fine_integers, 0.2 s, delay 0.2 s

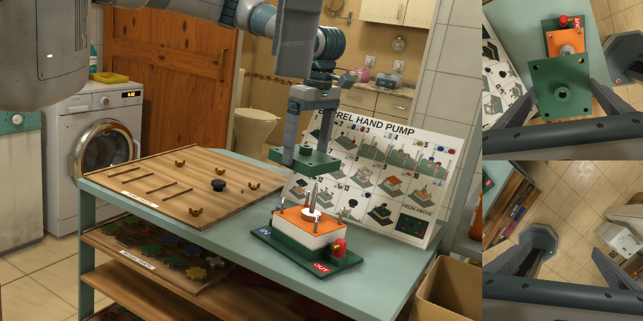R 436 -289 496, 0 0 -100, 0 -100 0, 128. L 548 350 208, -1 0 -100, -71 -70 0, 110. Camera 411 -687 530, -1 95 -32, 99 5 11
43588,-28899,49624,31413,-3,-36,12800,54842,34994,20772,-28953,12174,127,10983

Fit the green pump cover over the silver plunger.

43532,-29014,49611,31437,-17,-28,12800,57482,28773,20090,-28713,12643,50,9981
